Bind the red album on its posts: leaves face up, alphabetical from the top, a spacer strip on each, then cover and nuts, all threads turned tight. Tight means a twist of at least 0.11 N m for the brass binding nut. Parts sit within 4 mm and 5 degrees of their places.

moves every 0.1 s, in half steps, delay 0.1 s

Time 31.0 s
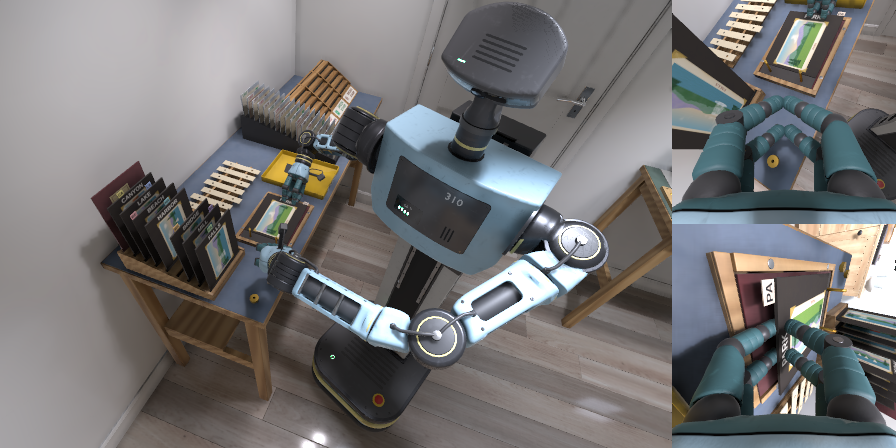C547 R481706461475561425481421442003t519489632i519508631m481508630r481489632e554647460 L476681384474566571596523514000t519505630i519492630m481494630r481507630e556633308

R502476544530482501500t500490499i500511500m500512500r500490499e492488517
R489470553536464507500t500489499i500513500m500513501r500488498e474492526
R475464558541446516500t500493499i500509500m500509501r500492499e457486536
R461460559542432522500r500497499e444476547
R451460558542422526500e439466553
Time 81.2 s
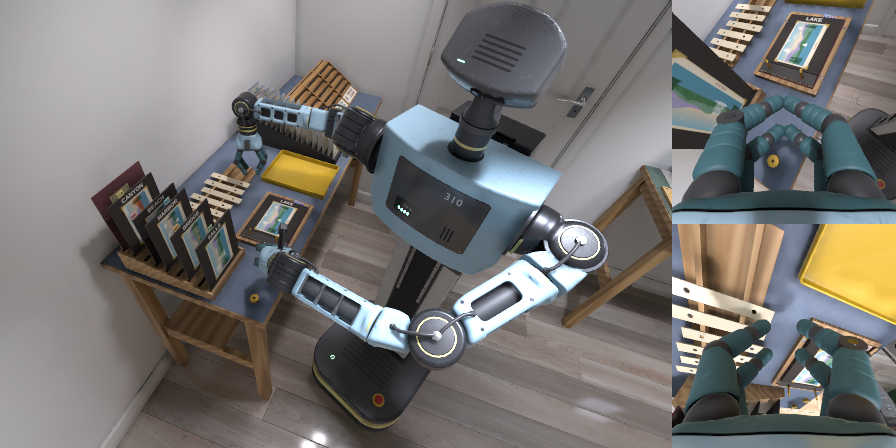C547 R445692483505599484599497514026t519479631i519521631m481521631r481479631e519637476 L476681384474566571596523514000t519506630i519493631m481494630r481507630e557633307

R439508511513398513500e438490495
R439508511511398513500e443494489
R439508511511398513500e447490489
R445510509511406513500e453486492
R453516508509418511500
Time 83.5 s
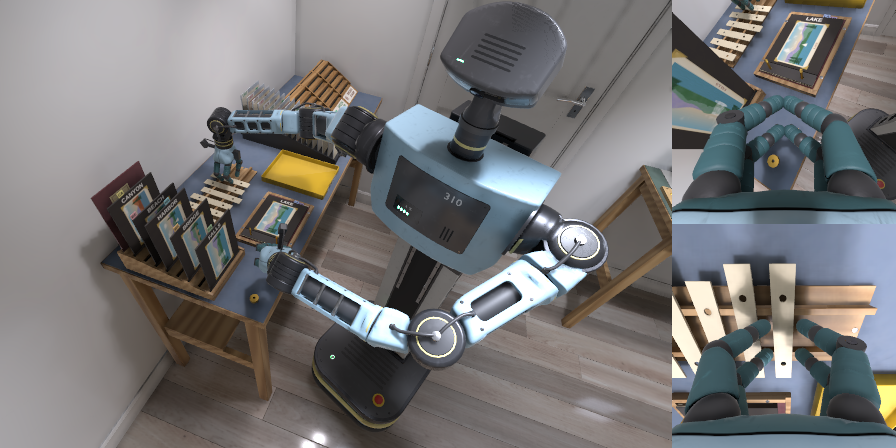C547 R425706486500600500531500595026t519479631i519521631m481521631r481479631e499635472 L476681384474566571596523514000t519506630i519493631m481494630r481507630e557633307

hold
hold
hold
Rt500505500i500496500m500496500r500505500
hold
hold
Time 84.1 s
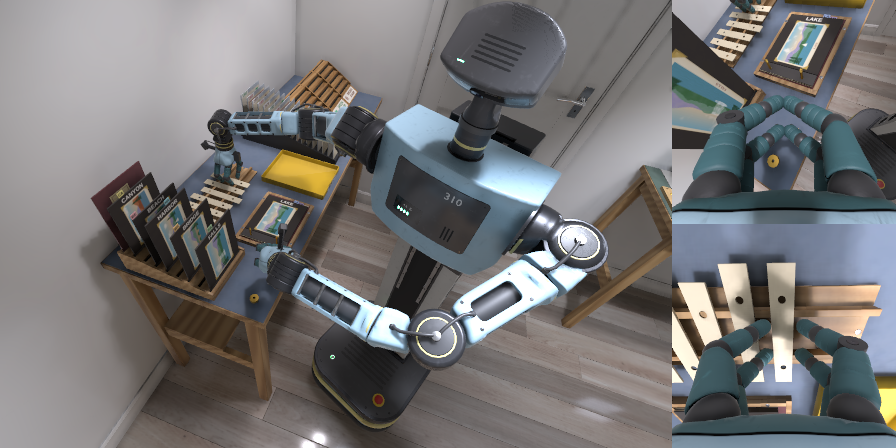C547 R425707486500600500532500595025t519480631i519520631m481520631r481480631e499636472 L476681384474566571596523514000t519506630i519493631m481494630r481507630e557633307

Rt500505500i500496500m500496500r500505500
Rt500505500i500496500m500496500r500505500
Rt500502500i500496500m500499500r500502500 Li500504498
Rt500502499i500497499m500497499r500504498
Rt500504498i500493497m500493497r500508497
Rt500506498i500491497m500491497r500510497
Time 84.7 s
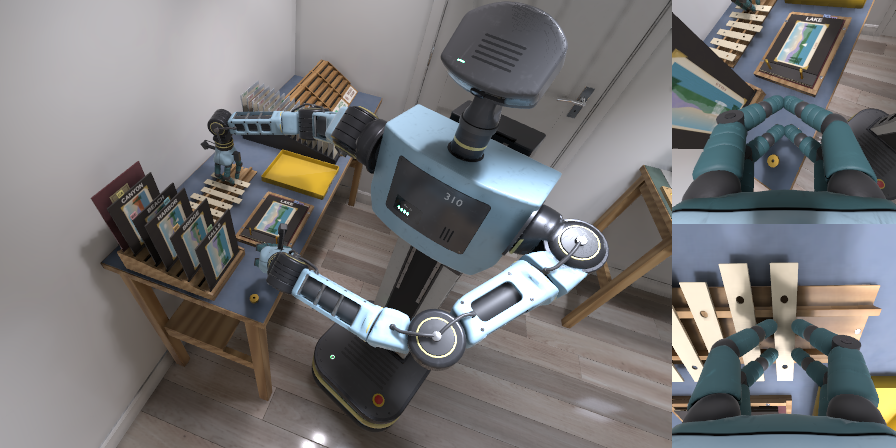C547 R425707486500600500532500595013t519486631i519515631m481516631r481486631e499636472 L476681384474566571596523514000t519506630i519493630m481494630r481507630e557633307

Rt500506498i500491497m500491497r500509497
R502498500t500505498i500492497m500492497r500508497
R502490498t500505498i500491497m500490497r500510496
R504476496i500490496m500490496
R509458493 Li500503499
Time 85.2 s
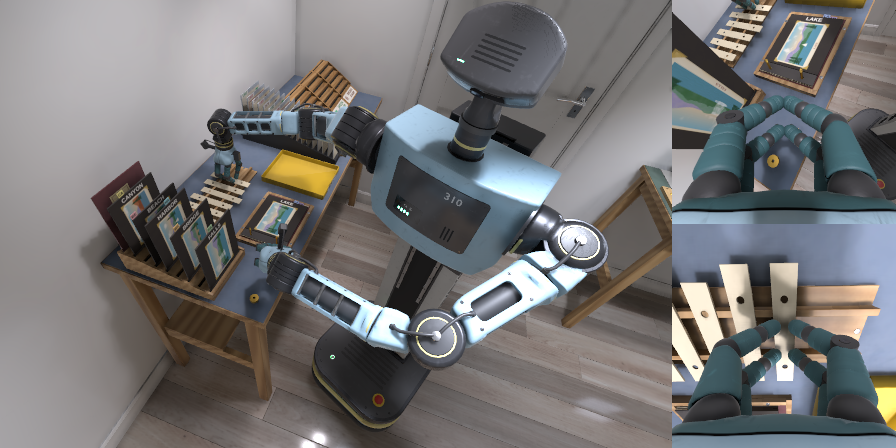C547 R425706486500600500532500595007t519489630i519512630m481512630r481489630e499635472 L476681384474566571596523514000t519506630i519493630m481494630r481507630e557633308

R522452474 Lr500496499
R541454447e549518508
R562462417e568538502
R580470393e579542497 Lm500504499
R591476378e581534497
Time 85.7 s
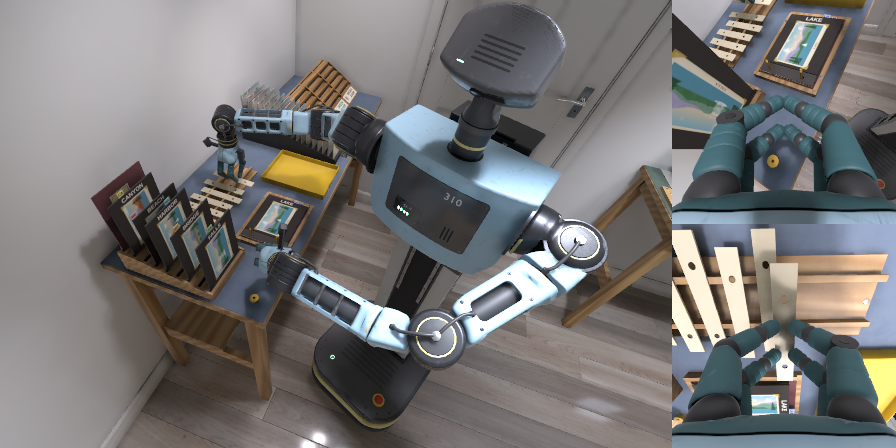C547 R432698476500600500532500595007t519489630i519512630m481512630r481489630e507637474 L476681384474566571596523514000t519506630i519492631m481494630r481507630e557633307

R596480370e575526495
R598482368
R598484366
R596484368
R594486370
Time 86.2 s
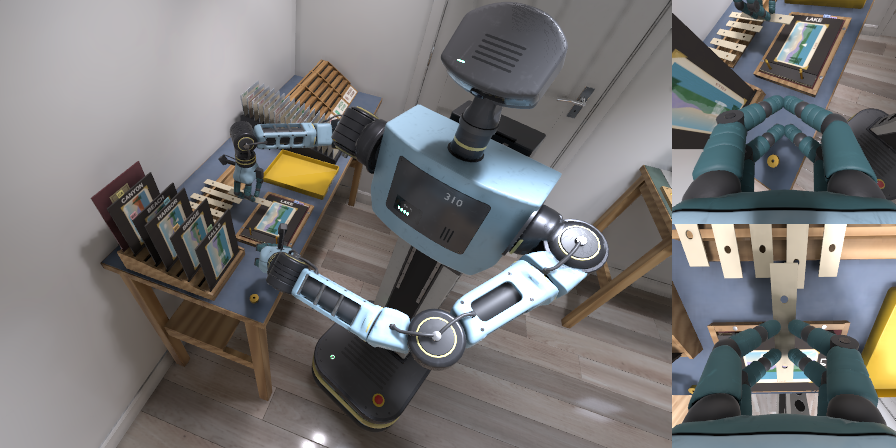C547 R451693449499600501532499595007t519489630i519512630m481512630r481489630e523643473 L476681384474566571596523514000t519506630i519492631m481494631r481507631e557633308

R583490383
R567498403e511518487
R546506432 Lr500497498
R526516456 Lm500503498
R514520477
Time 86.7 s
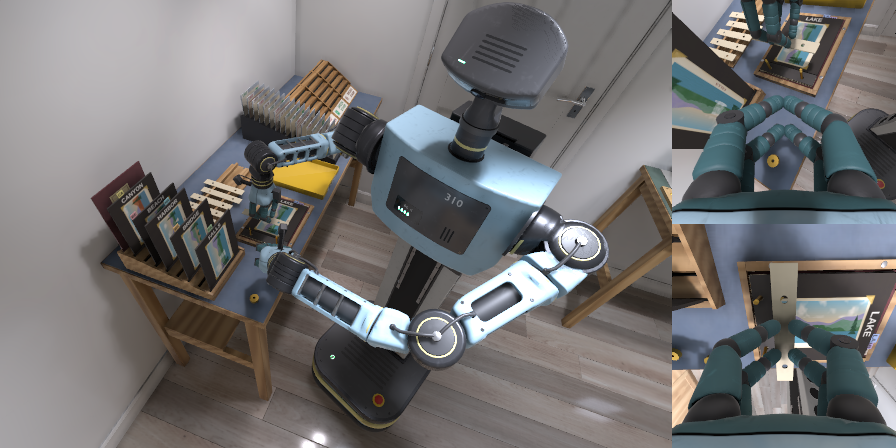C547 R466693428500600501532499595007t519489630i519512630m481512630r481489630e528645471 L476681384474566571596523514000t519506630i519492631m481494631r481507630e556633308

R507516491
R504510498
hold
hold
hold
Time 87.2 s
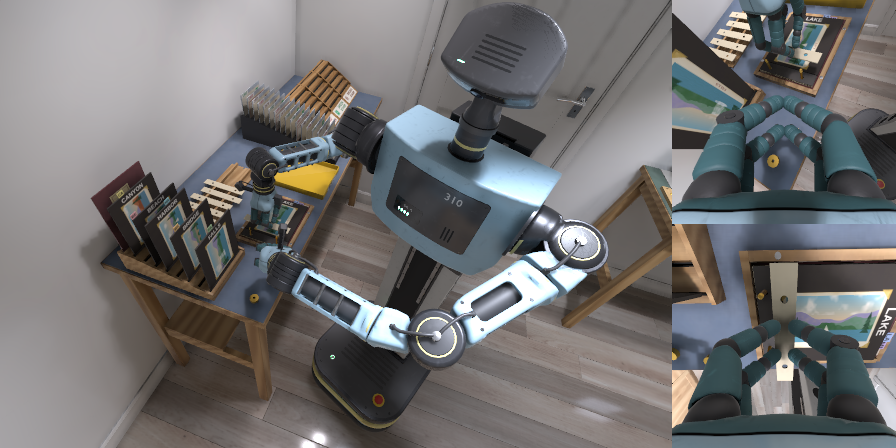C547 R466696426500600500532500595007t519489630i519512630m481512630r481489630e528646471 L476681384474566571596523514000t519506630i519492631m481494630r481507630e556633308

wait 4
R497502484
R492504471502500500500
R489504467
R492504471
R496506480
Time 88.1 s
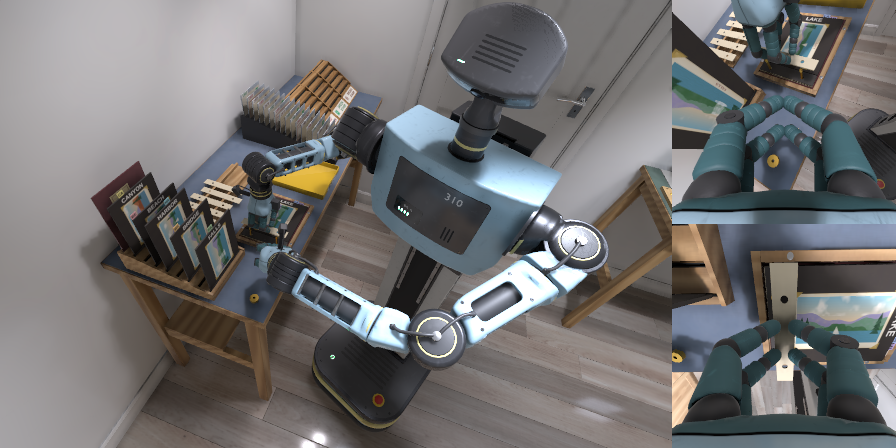C547 R465697421500600501532499595007t519489630i519512630m481512630r481489630e524648470 L476681384474566571596523514000t519506630i519492631m481494630r481507630e556633308

R499510490500500500500
R502514496
R502516498
R504516498
R502514500
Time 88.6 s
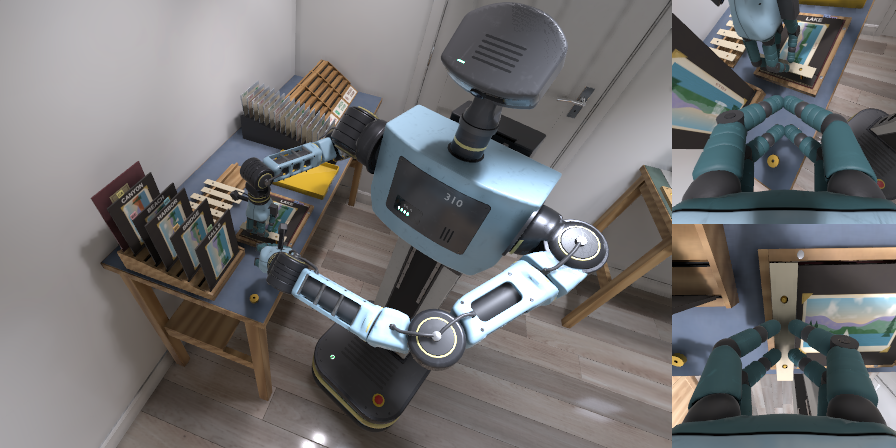C547 R464699420501600501532499595007t519489630i519512630m481512630r481489630e522649469 L476681384474566571596523514000t519506630i519492631m481494630r481507630e556633308

R502508500
hold
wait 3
R504504500
R504508500
R502516500502500500500
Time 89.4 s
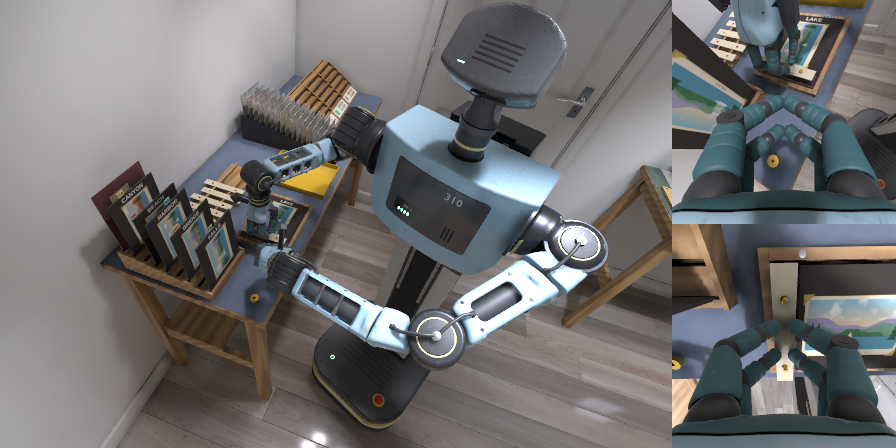C547 R464701419501600501532499595007t519489630i519512630m481512630r481489630e522649469 L476681384474566571596523514000t519506630i519492631m481494630r481507630e556633308

R502520500
R502520500
R502516500
hold
hold
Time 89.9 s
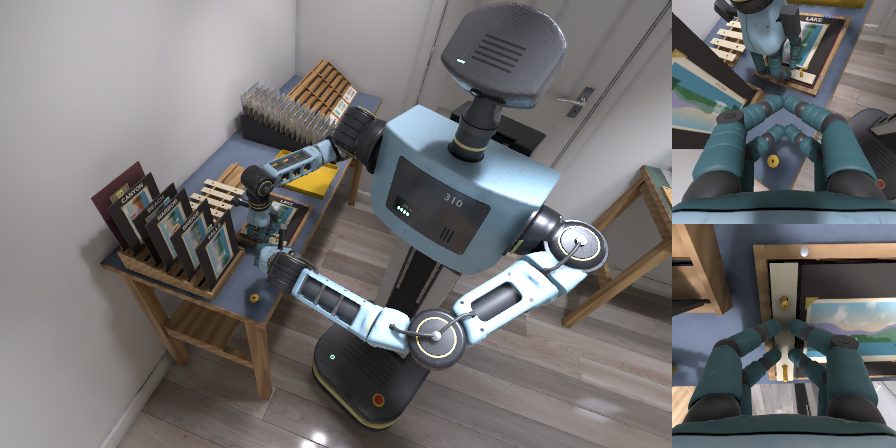C547 R464705420501600502532498595007t519489630i519512630m481512630r481489630e522649468 L476681384474566571596523514000t519506630i519492631m481494630r481507630e556633308

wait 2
Ri500491496m500491496r500509496 Li500504498
Rt500501500i500496499m500496499r500503499
R504494500t500496501i500502501m500502501r500497501
R504486500t500495501i500504501m500504501r500495501
R500468504500502500500t500495501i500505501m500505501r500494501
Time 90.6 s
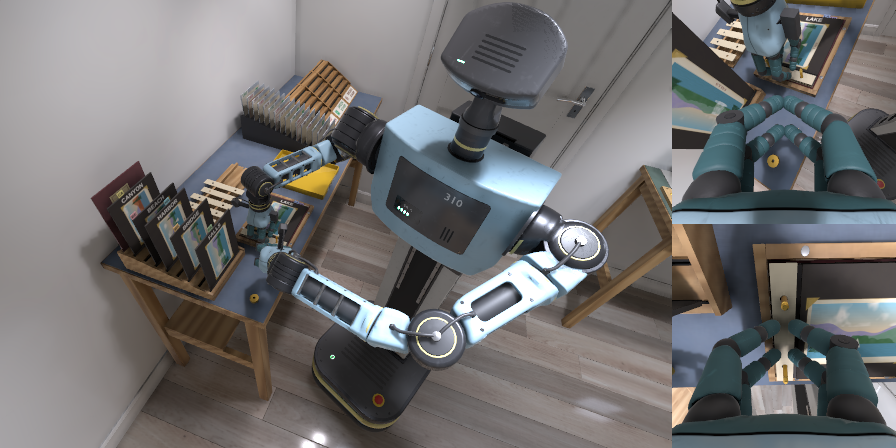C547 R464705419501600502532498595008t519488630i519512630m481512630r481489630e522649468 L476681384474566571596523514000t519506630i519493630m481494630r481507630e556633308

R491444507500508500500i500503501m500503501r500496501e492502497
R473414516500520500500r500498500e476500498
R450388526500536502500e445478511
R427368534500550502500e418452525
R412354536500560502500e397424531
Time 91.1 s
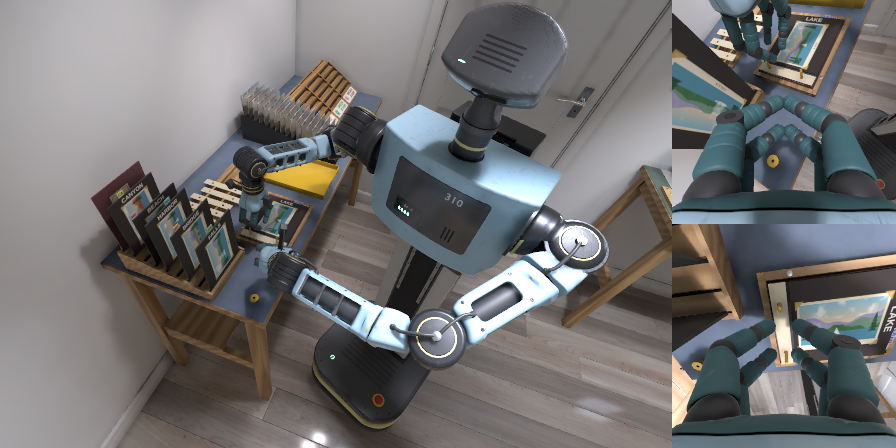C547 R458690423500600501545499589016t519484631i519516631m481516631r481484631e518648469 L476681384474566571596523514000t519506630i519493630m481494630r481507630e556633308

R406348538498566504500e397414525
R404344538498568504500e400416513 Li500503499
R405352528498568504500
R408366514500570504500
R413396486500572504500e406434474
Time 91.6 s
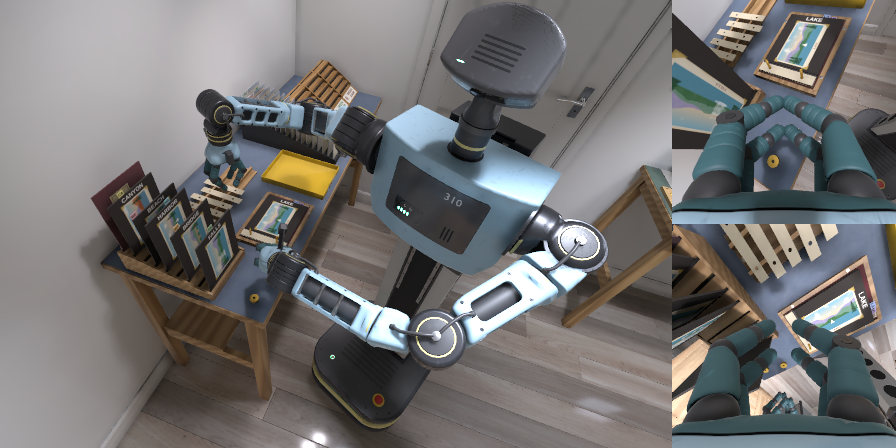C547 R438658430499600500582501558016t519484631i519516631m481516631r481484631e498633473 L476681384474566571596523514000t519506630i519492630m481494630r481507630e557633307

R420432453499576506500e414432470
R426464425499580506500e417428463
R430484407499582506500e420424455
R435494400497580506500
R439500400497576506500
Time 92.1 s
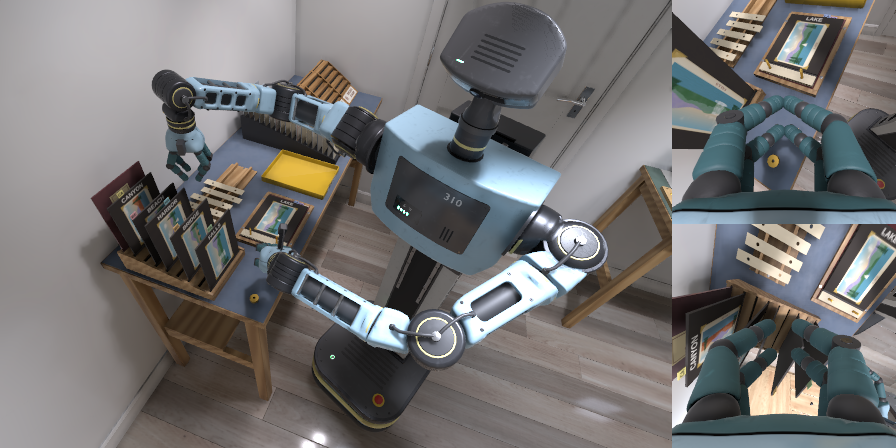C547 R419647416497600502600503499016t519484631i519516631m481516631r481484631e476615464 L476681384474566571596523514000t519506630i519492630m481494630r481507630e557633307

R448508411497562506500
R460516426497544506500
R474520448498524504500
R487518465
R496514482498504502500
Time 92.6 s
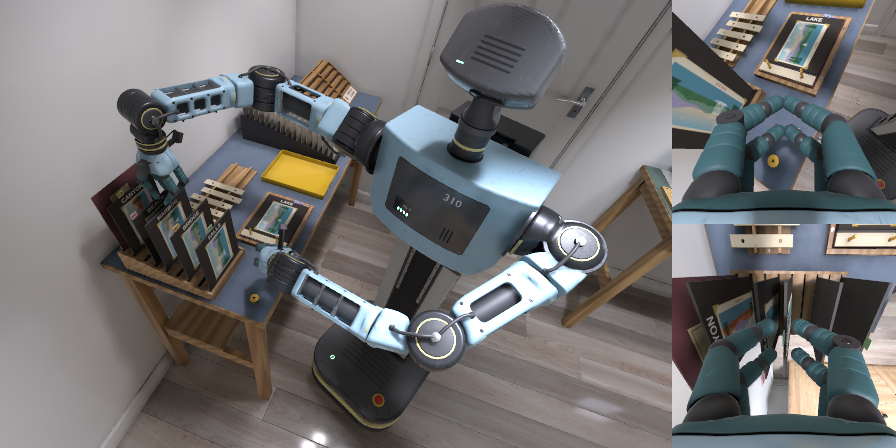C547 R410651401495600502595505469016t519484631i519516631m481516631r481484631e467603455 L476681384474566571596523514000t519506630i519492630m481494630r481507630e557633307

hold
hold
hold
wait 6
R504498500502500502500t500502499i500496498m500495498r500504499
Rt500510496i500484493m500484493r500515494
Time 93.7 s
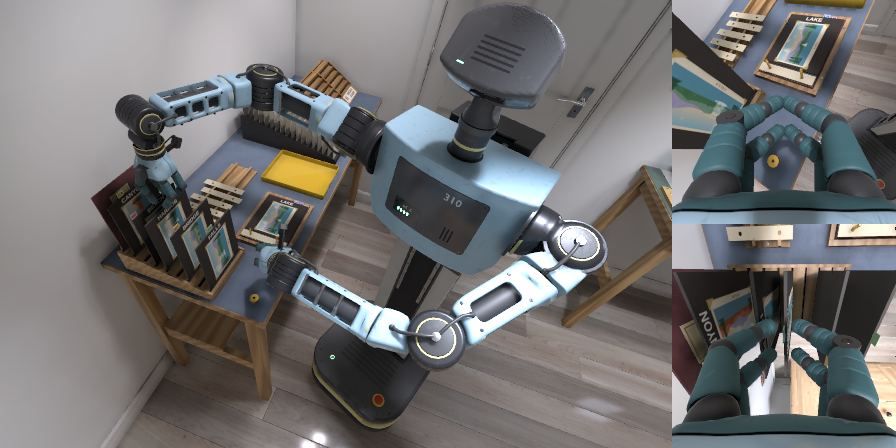C547 R410652400495600502595506468016t519484631i519516631m481516631r481484631e467602454 L476681384474566571596523514000t519506630i519492630m481494630r481507630e557633307

R506500501501500506500t500503499i500494498m500494498r500505498
R506504501501500506500t500511496i500483493m500484493r500516493
R506510501501500506500t500499501i500501501m500500501r500500501
R506516501501502506500t500507497i500490495m500489495r500512495
R504524500t500496502i500509504m500507503r500494503
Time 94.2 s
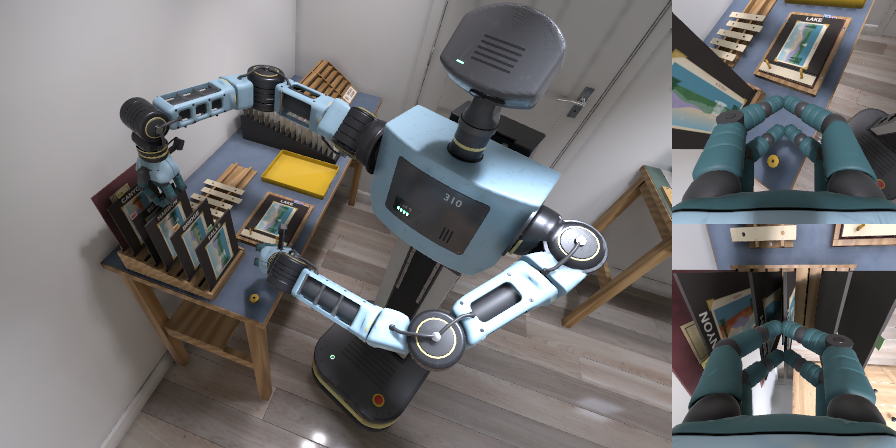C547 R410653400491600503594510468000t519491629i519505627m481506628r481493628e467603455 L476681384474566571596523514000t519506630i519492630m481494630r481507630e557633307

R504528500502500502500t500496502m500507503r500494503
R504528500
R504522498
hold
R504504500
